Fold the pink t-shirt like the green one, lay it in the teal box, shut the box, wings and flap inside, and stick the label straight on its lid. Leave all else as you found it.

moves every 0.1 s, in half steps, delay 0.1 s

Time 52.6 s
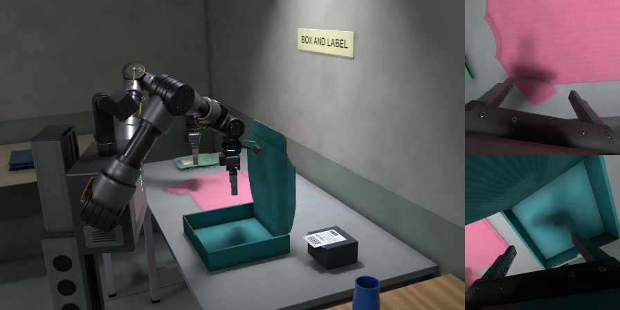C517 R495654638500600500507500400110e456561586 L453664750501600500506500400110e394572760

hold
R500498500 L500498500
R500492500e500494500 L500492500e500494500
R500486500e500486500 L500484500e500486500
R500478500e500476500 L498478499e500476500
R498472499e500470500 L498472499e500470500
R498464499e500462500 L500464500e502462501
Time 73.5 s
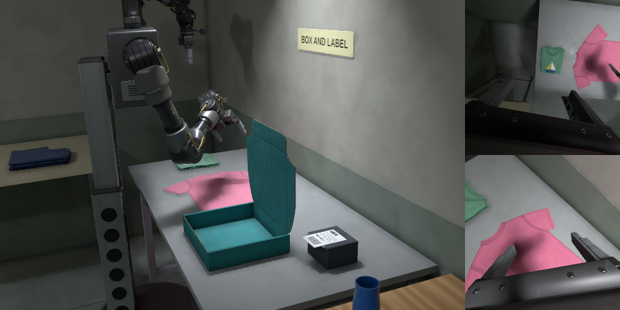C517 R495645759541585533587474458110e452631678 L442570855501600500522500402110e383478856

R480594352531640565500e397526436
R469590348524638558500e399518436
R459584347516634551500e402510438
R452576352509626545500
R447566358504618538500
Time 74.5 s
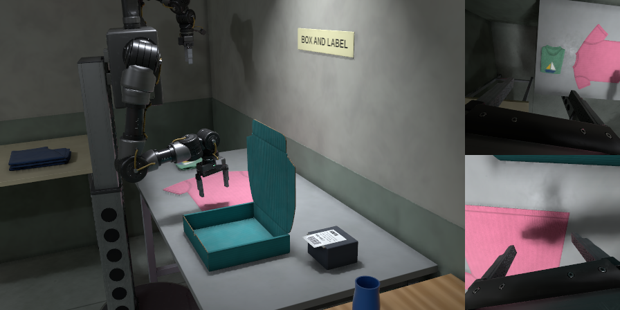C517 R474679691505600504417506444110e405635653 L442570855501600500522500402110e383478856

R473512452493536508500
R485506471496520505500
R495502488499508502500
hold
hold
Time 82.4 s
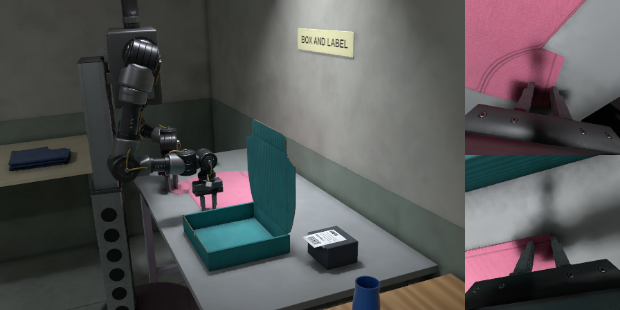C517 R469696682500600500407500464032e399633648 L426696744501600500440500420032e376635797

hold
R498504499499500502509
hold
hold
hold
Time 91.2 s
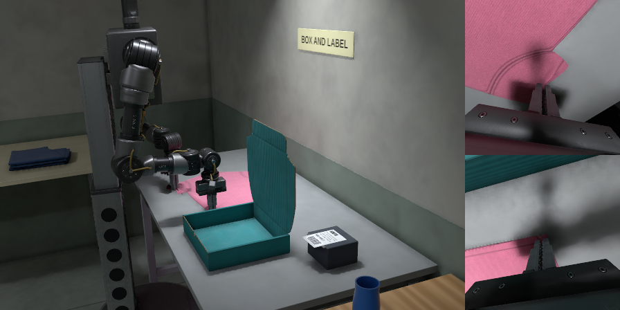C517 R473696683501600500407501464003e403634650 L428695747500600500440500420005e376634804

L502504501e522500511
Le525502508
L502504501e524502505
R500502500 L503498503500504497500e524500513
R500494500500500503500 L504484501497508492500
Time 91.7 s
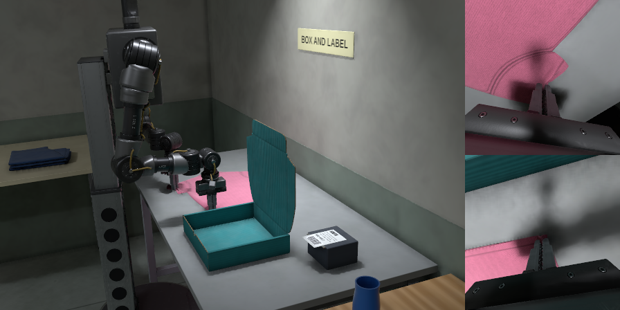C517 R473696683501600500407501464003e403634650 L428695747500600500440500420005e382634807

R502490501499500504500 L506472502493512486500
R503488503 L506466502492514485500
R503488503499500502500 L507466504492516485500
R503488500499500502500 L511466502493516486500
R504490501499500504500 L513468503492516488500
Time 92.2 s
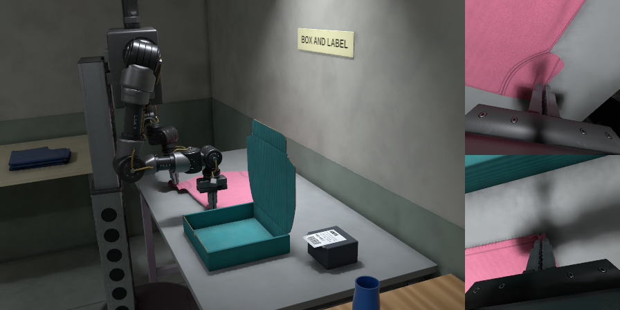C517 R473694683499600499407498464003e404635650 L429689747510599494432503426005e388632817

R507492501 L516470506492516488500
R506490502 L517472507492514488500
R506490502499500502500 L520472507492514488500
R507490504497500503500 L523472507492516491500
R509492502 L526472507492516491500
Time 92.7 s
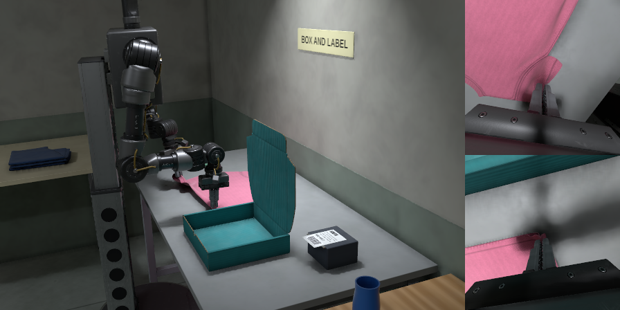C517 R474691684496600499407496464003e406635652 L434682749519597486424506435005e388629824

R509492502500500503500 L529474507492516491500
R509492502500500503500 L530478511495514490500
R510492504 L530484518495514493500
R510492504497500503500 L534486522497514495500e443484298
R513494503 L527492521497514497500e491484340
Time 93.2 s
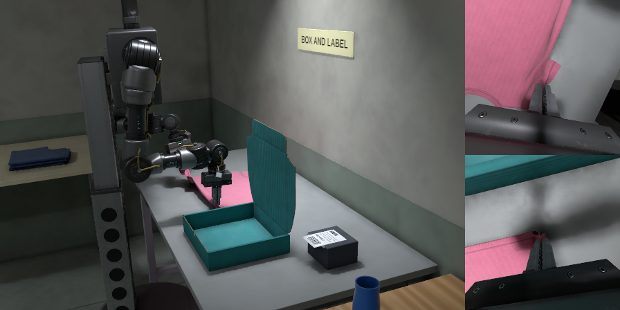C517 R477689685494600498407494464003e409636654 L441674751523594475415507447005e357629790

R513494503499500504500 L535490520498514496500
R512494508 L535492520497514497500
R512494508 L537492519496514499500e552516477
R513496506499500502500 L537492516497514500500e557524508
R513496503 L539494513499514502500e558524522
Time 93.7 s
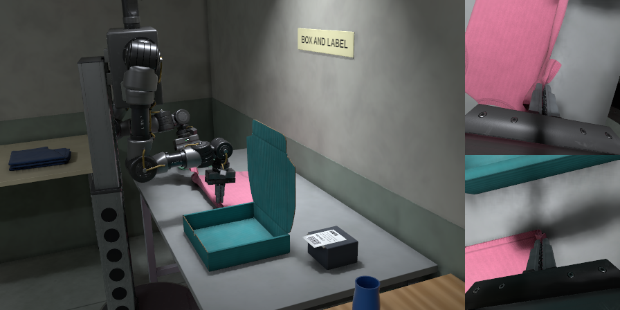C517 R480687686492600497407491464003e413637655 L450671755522593469410508458005e362628763

R513498503499500504500 L541496514499514502500e558520516
R513498506 L539498516499514502500
R513498506497500503500 L538500514499514504500
R512498505 L538502514499516504500
R512500505500500503500 L538504514500516506500
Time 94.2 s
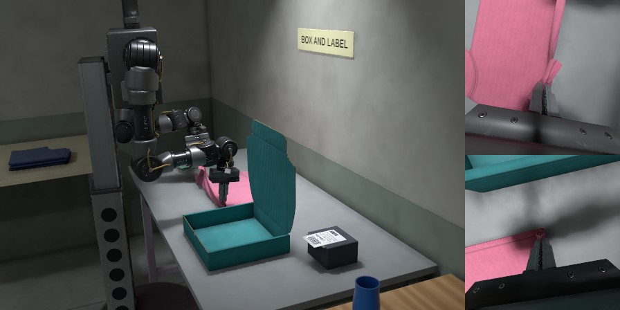C517 R483687687489599495407488464003e418637657 L460671759516593466405506469005e376633766

R512502505500502503500 L538506514500514506500
R512502505 L535510515500514506500
R512502505497500503500 L533512513500514506500
R510502504 L532514512503514505500
R510504504 L532516512505514507500
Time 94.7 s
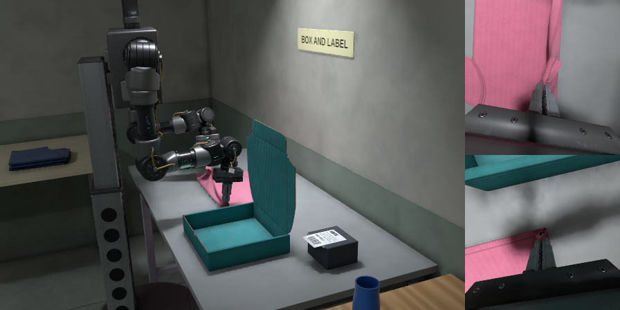C517 R486687688487599495408486465003e422637659 L469673762507593465402501482005e390635769

R510504504500500503500 L531518514503516508500
R510504504499500504500 L529518512502516507500
R510504504 L528520511503514505500
R509508502497500503500 L525522508505514507500
R506508502 L522524508506514508500
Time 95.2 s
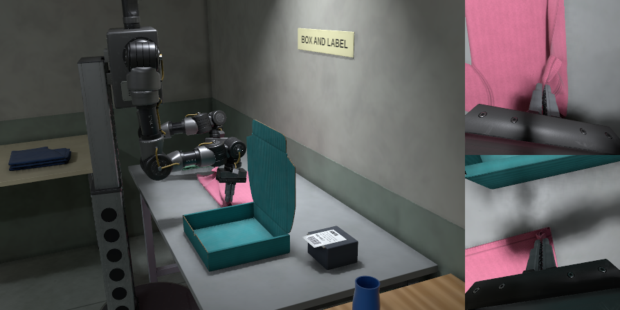C517 R489688689485599494408484465003e426637661 L476678765497595468400495495004e402636772

R506506502500500503500 L520526507503516508500
R506506502500500503500 L517528507505516507500
R506508502 L514528505505516507500
R504510501497500503500 L512528505505516507500
R502510501 L510528504505514507500
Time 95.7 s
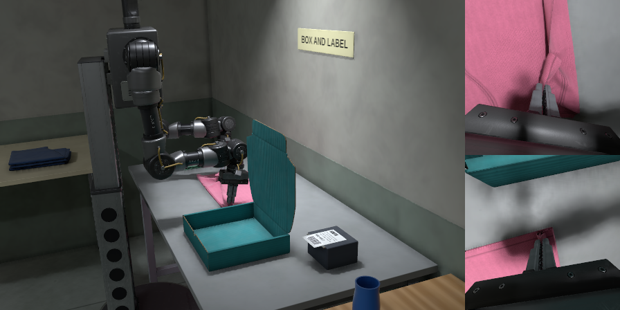C517 R490690690483598493408482465003e428637662 L481685767486595473401488508004e411635774

R502508501500500503500 L507530504505516507500
R502508501500500503500 L504532501505516507500
R502508501 L502526501505514504500
R502504501499500502500 L503514500
hold
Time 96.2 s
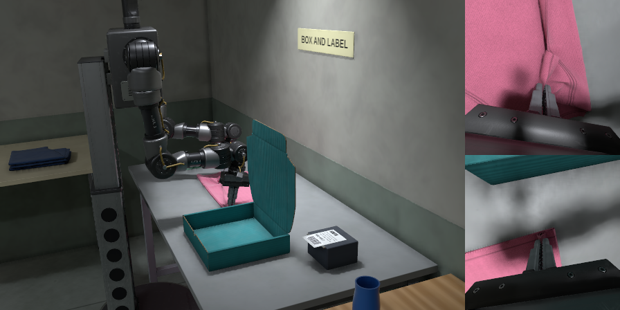C517 R491693690481598493409479465003e430637663 L482692768478595479404483520004e417634775

hold
R498500499
hold
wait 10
Le508498507
R502500501500500500510 L500500500499500502508
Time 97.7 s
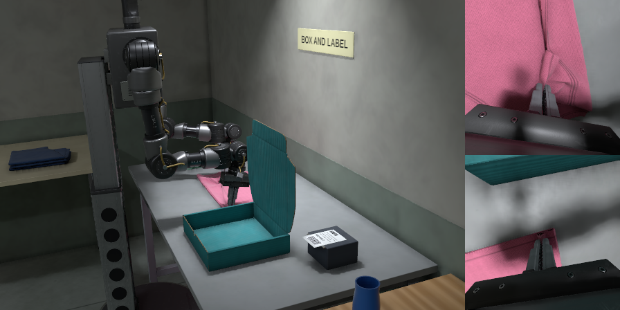C517 R491693690480598493409479465003e430637663 L482692768479595479403483520004e417634775

R506500502500500500509 L506500500
R509500502500500500519 L508500499500500500514
R510500504 L513500498
R512500505500500500515 L510500498500500500510
R512500505
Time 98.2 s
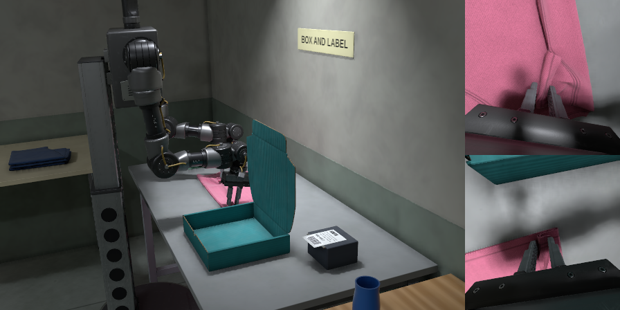C517 R492693690480598493409479465029e431637664 L484692767478595479404483520029e420633776

R510500504
hold
hold
hold
R498500499502500491500 L499500502508498491500
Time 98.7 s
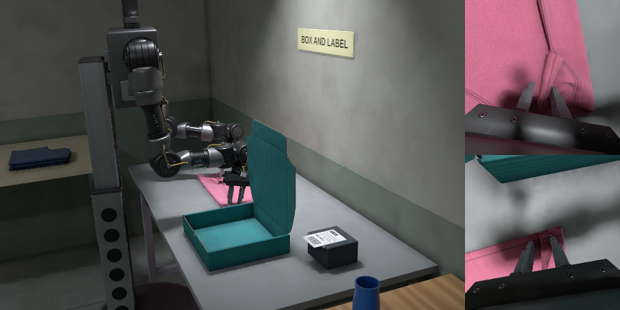C517 R494693691480598493409479465031e433636664 L484692767478595479404482520032e421633775

R498502499507500483500 L499502502517496480500
R496502499510500477500 L494502500520496475500
R494502500508502475500 L494500500520496475500
R497502500508502475500 L496500502520496475500
R498502499510500477500 L499502502520494475500
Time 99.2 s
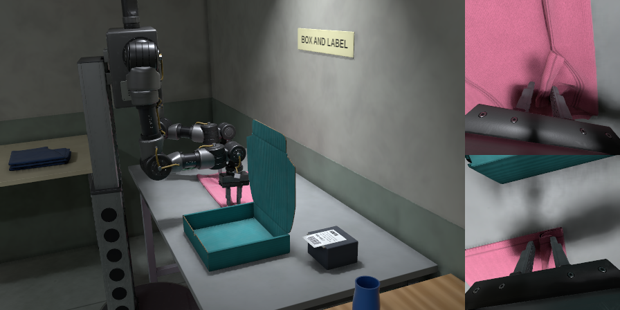C517 R493693691496600498407496465031e426637661 L484692767495600492401497515032e412635779

R498502499510500477500 L499502502520494475500
R498502499508500478500 L497500500518496476500
R504502501506500484500 L504500498510498485500
R510500504 L514500496
R516502506 L521500494
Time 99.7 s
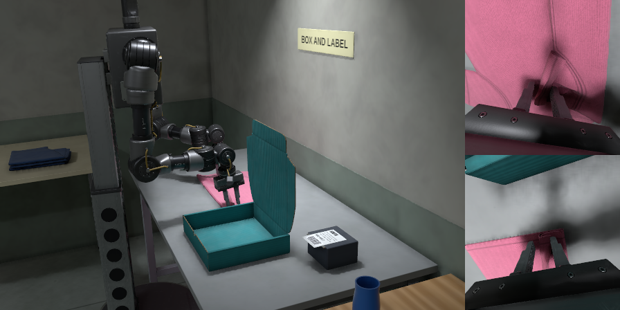C517 R494693691513599505407514465031e416637656 L484693767513599505402512512032e406636790

R519502506 L522500496500500500500
R516500506 L521502497
R513498506 L520500496
R513498506 L520498496
R514500505 L520500496
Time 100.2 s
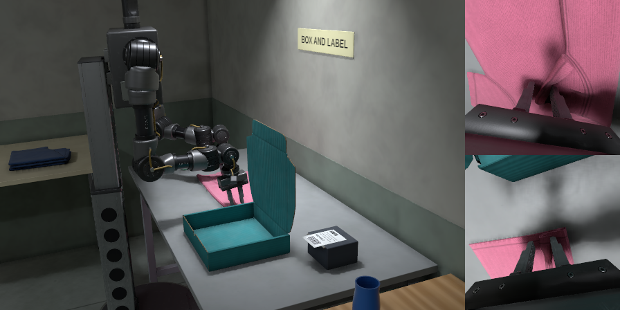C517 R497694692513599505407514465031e419637657 L489693766513599505402512512032e410636787

R516500506 L521500497
R516500506 L520500496
R516500506 L521500497
R513500506 L520500496
R515500508 L520500496
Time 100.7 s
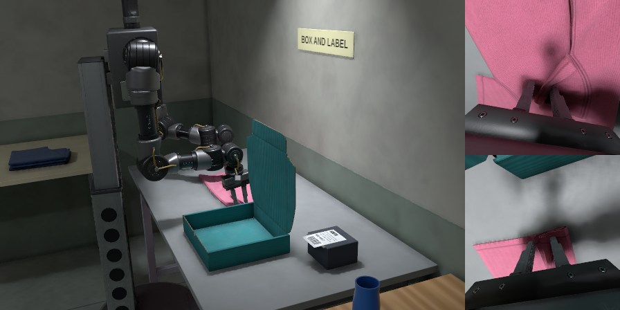C517 R501694694513599505407514465031e423637659 L494693765513599505402512512032e414635784

R514500505 L520500496
R510500504 L513500498
hold
hold
hold
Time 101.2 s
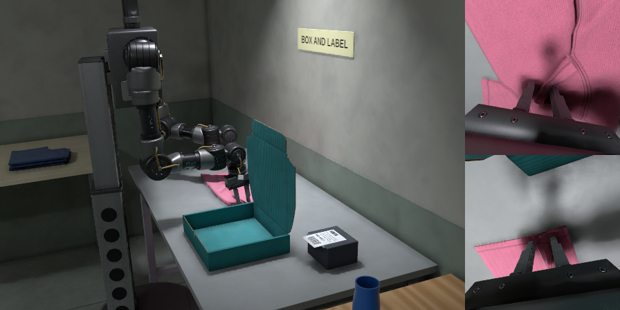C517 R504694695513599505407514465031e425637660 L497693765513599505402512512032e417634782

L500500500
R498500499
R491498498 L502502501496500507500
R483496495 L500504500495500514500
R484500497 L500506500494500519500
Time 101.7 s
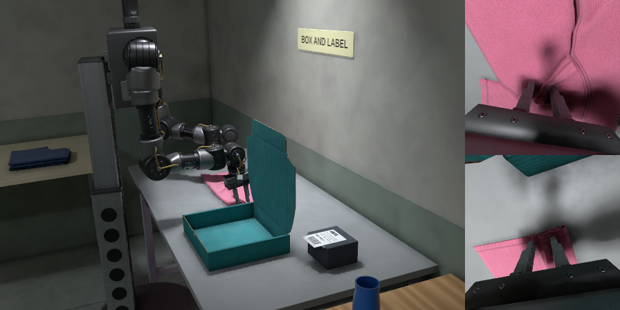C517 R502693694513599505407514465031e425637660 L497693765510599504401510512032e418634782

R493506499 L498506499493500517493
R500510500 L497504500495500512500
R500508500 L494502500498500506488
R496504499 L493500502
R490502499 L490500502500500500493
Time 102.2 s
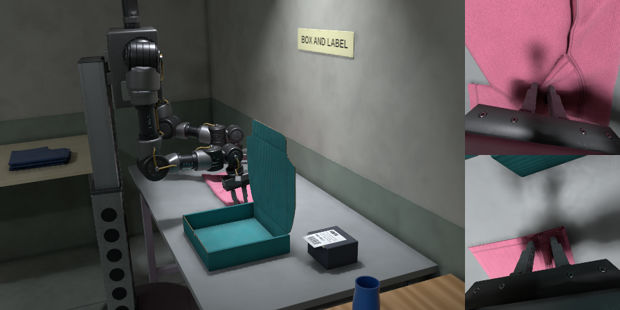C517 R501695694513599505407514465031e423637659 L497694765500600500401500512020e422632778

R487502497 L490500502
R487502494 L493500502500500500496
R488502495 L494500500
R488502495 L493500502500500500495
R487502497 L493500502500500500495
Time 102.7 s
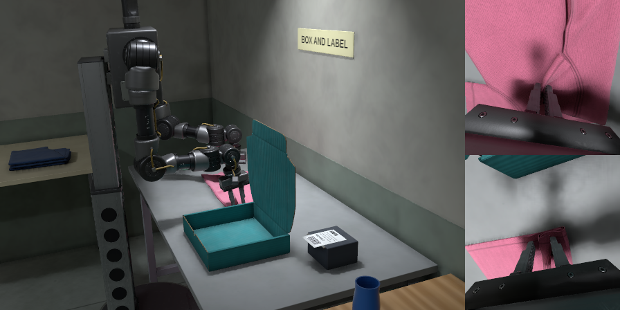C517 R498695693513599505407514465031e421637658 L495694765500600500401500512005e421633779

R486502495 L494500500
R487502494
R488502495
R488502495 L500500500500500500490
R488502495
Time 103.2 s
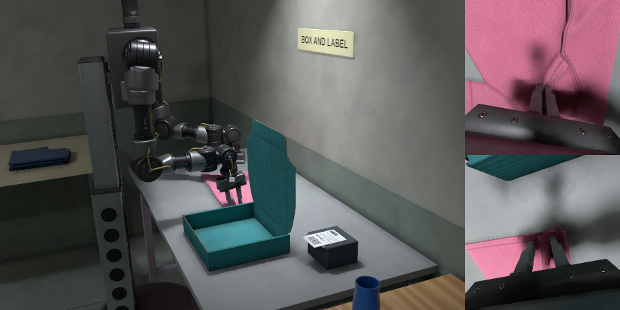C517 R495695692513599505407514465031e418637656 L494694765500600500401500512004e419633780

R487502494
R487502494
hold
hold
hold
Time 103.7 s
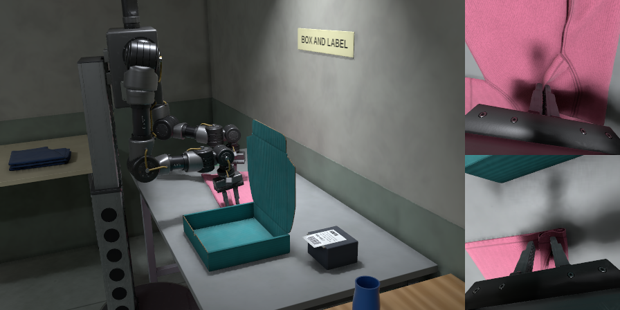C517 R493695691513599505407514465031e415637655 L494694765500600500401500512004e419633780

L493490499498498499500
L486478498495494496500
L479470497494492495500
L476470497494492495500
L474468496493492496500
L471468496493492496500e476506519
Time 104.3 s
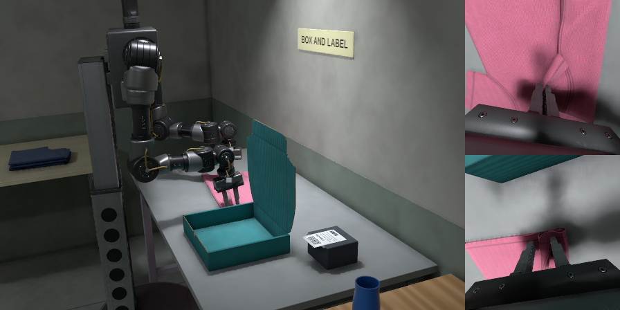C517 R493695691513599505407514465031e415637655 L490689765503600497400504508004e414635782

L470466495493490496500e475506523
L466468494493490496500
L464470495491490495500
L463470494491490492500
L461472493491488492500
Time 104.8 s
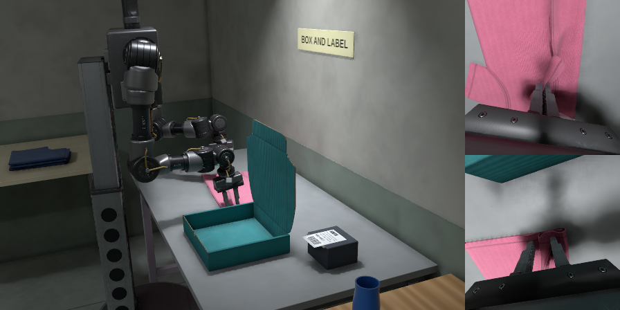C517 R493695691513599505407514465031e415637655 L482681763508599490400508500004e406636787

L457472492491488492500
L456472493490488494500
L454474492490488494500
L455478490492488493500e452498519
L455484487492488493500e450496517
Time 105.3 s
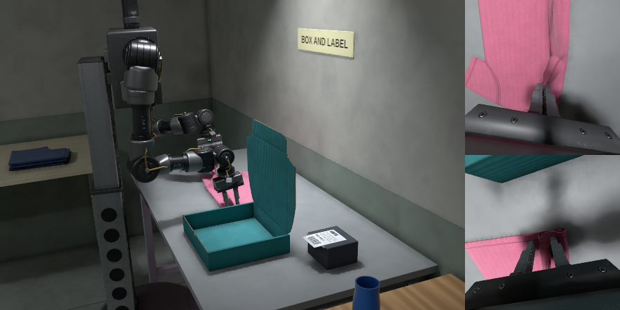C517 R493695691513599505407514465031e415637655 L472674762515598484401513490004e393637791

L457488489492490493500e448496508
L458492487491490495500e446496498
L461496487493490496500e452494500
L462498488494490498500
L464500490496490499500
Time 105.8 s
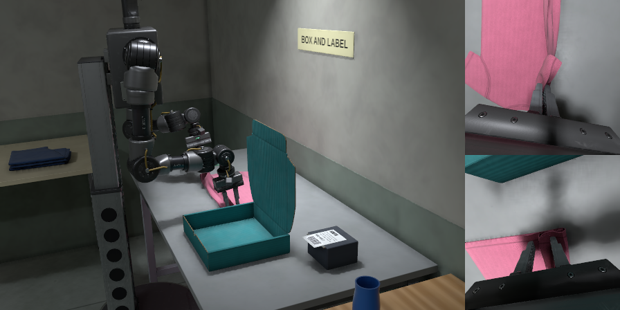C517 R493695691513599505407514465031e415637655 L461671759521595479404517480004e381636793

L471500491496492499500
L490502496497498500500
L510504504500504503500
L523508507502508507500
L529510509503508508500
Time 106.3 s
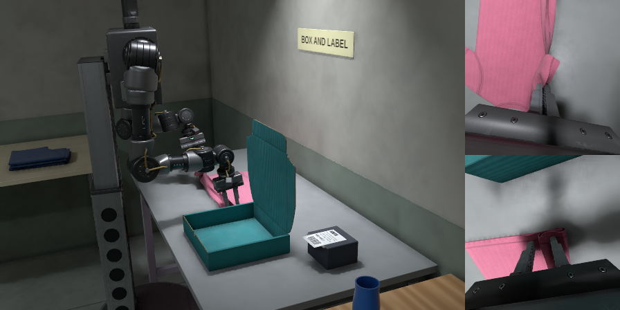C517 R493695691513599505407514465031e415637655 L455671757523594476405517474004e375635791

L529512512502508507500
L529514512503510505500
L529514512503510508500
L532516512505510510500
L533518513503510508500
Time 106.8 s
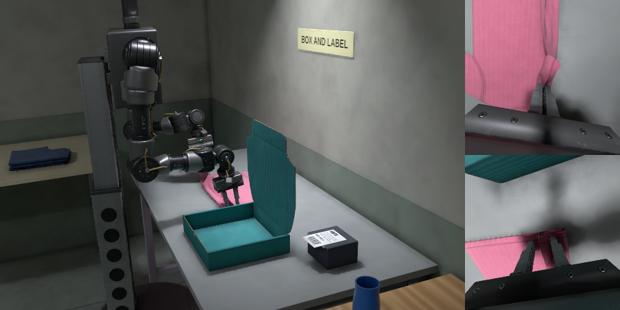C517 R493695691513599505407514465031e415637655 L463674760515596477402511483004e385637788

L530518511505512507500
L530520511505512507500
L529522512508512507500
L529524512508512507500
L528526511508512507500
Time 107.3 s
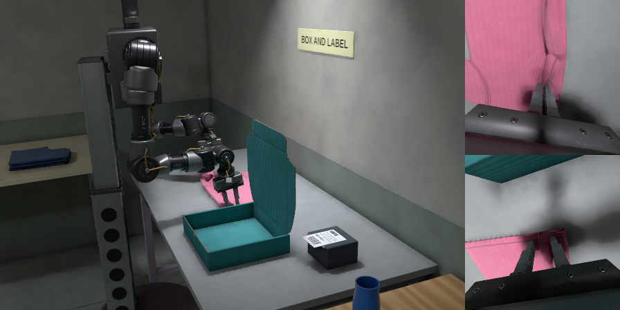C517 R493695691513599505407514465031e415637655 L471679763506598481400505493004e395637785

L526526510506510505500
L523526510506510505500
L522526508506510505500
L520526507506512505500
L516526506506510505500
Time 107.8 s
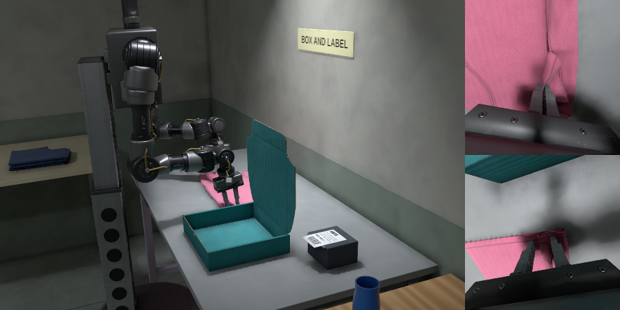C517 R493695691513599505407514465031e415637655 L477685765500599486400501502004e404637783

R500502500 L514526505506510505500
L512526505505508504500
L510522504503508503500
L506514502
L502504501502502501500
